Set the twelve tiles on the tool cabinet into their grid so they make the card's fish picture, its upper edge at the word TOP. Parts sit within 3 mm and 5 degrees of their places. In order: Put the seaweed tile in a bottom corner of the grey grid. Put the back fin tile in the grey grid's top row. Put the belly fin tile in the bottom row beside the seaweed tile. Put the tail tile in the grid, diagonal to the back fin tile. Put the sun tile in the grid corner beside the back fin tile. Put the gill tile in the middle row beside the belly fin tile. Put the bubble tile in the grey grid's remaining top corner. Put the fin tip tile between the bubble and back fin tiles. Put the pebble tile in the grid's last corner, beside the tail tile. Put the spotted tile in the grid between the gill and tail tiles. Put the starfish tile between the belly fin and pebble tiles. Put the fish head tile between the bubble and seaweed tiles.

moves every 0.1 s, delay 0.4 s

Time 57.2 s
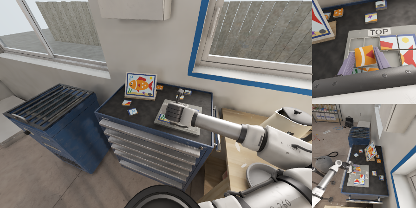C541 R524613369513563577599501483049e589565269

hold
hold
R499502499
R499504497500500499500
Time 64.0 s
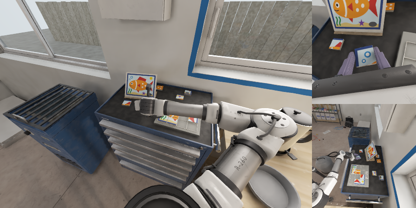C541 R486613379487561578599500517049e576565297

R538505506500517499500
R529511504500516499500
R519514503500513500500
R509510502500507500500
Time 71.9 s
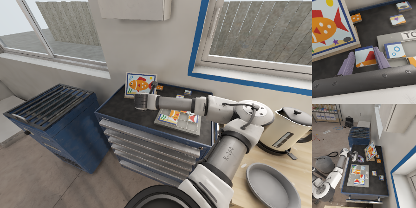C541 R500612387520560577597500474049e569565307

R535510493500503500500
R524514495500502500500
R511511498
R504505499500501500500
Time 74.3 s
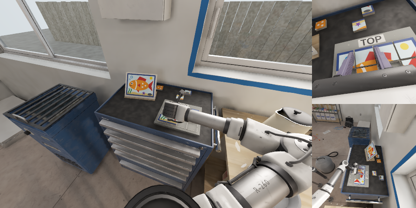C541 R532620380527560575594499466056e586569280

R499483502e499487498
R505480511498499501500
R514484522496500502500
R522491535494500503500
R527497544493500503500
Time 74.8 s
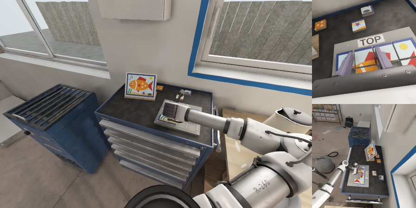C541 R532619380527560575594499466056e586568280

R530500548493500503500e490499521
R530500549493500503500e488499524
R530500549493500503500e485501528
R530501548493500503500
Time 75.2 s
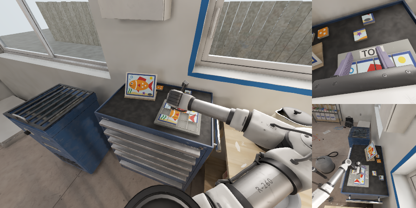C541 R537613389526564572594500466060e584563282

R528505544493500503500
R524508539493500503500
R517513529494500502500
R512516519495500501500
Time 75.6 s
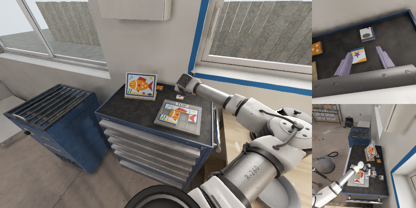C541 R549613409523572565594500466060e580563291

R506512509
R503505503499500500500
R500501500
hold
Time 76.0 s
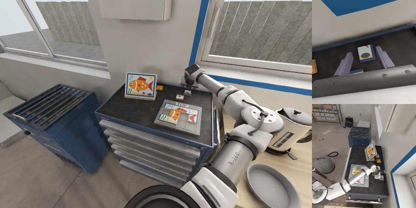C541 R559615425520579557594501466060e572567303

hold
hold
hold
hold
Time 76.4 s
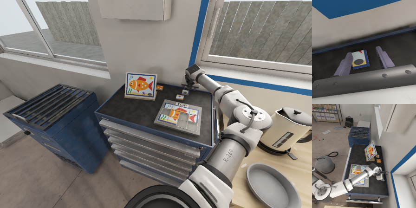C541 R561618427520581555594500466060e570569306

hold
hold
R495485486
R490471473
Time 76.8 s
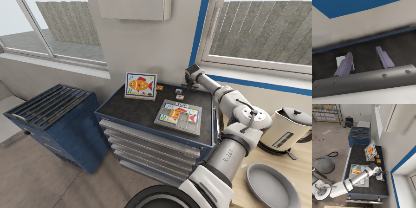C541 R560619427520581555594500466060e570569306

R489466469
R491475475
R495487487
hold
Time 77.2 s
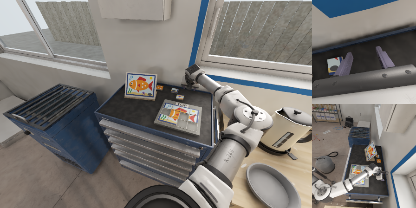C541 R560617425520581555594500466060e571568305

hold
hold
R492505507
R482511515
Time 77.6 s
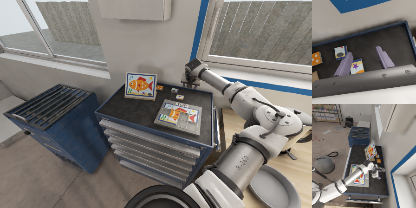C541 R556606416520581555594500466060e575561297

R471517524
R467518529
R466516529
R470514526
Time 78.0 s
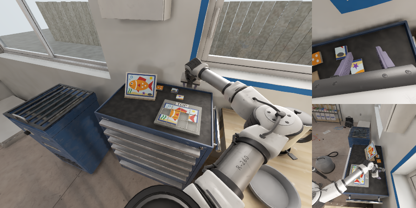C541 R555607417520581555594500466060e574561299

R477514520
R485516513
R493511506
R498504502
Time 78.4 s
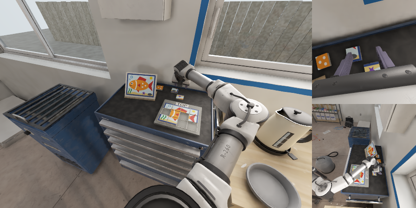C541 R543614427520581555594500466060e565565310

R500500500
hold
R500501500
R500506500
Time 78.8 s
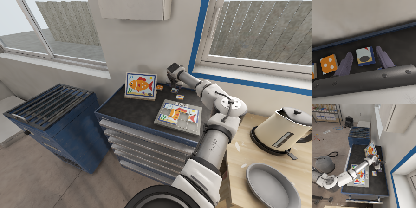C541 R536619433520581555594500466060e559568317

R500512499
R500513499
R501510500
R501505500
R500503500500500500460
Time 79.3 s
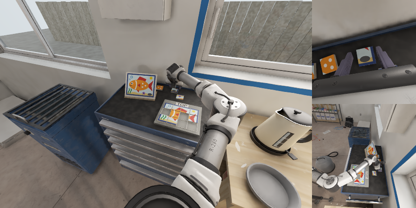C541 R536620433520581555594500466060e559569317

R500502500500500500460
R500501500500500500460
hold
R500500500500500500490
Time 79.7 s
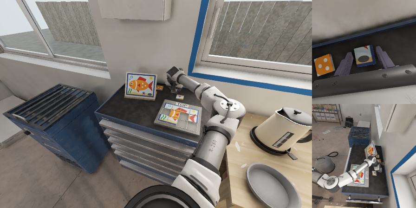C541 R536624433520581555594500466060e559571317

R500500500500500500490
R500500500500500500490
hold
hold
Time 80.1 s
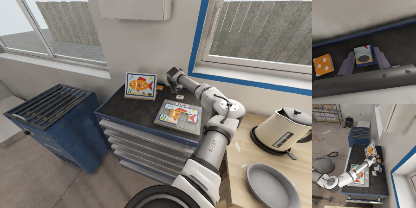C541 R536625433520581555594500466049e559571317

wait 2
R500490500
R500480498
R502472488
R503473475
R505480461
R507490451
R508497445
R508499445
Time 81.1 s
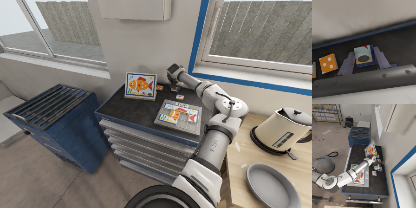C541 R536617430520581555594500466049e563565313

R508501445
R508501445
R508501444
R508501444
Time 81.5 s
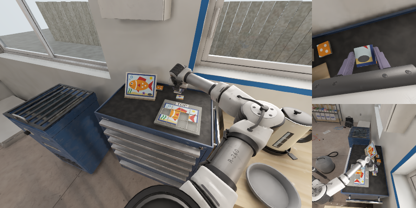C541 R539613413520581556594500466049e572562301

R508501445500499499500e516492452
R508500445e513492450
R508501445e510494449
R507502445
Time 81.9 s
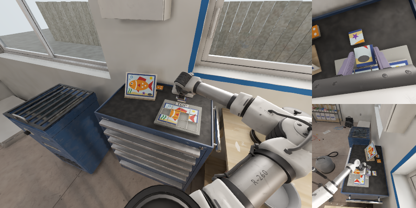C541 R542613390520581556594500466049e583559283

R507503450
R506505456
R505511467
R503515478
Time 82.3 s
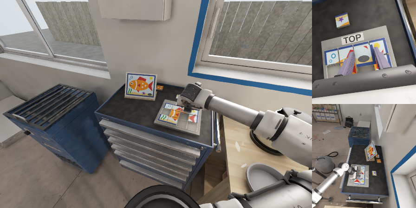C541 R545613368520580556594500467049e588556263

R501511489
hold
R500501500
hold
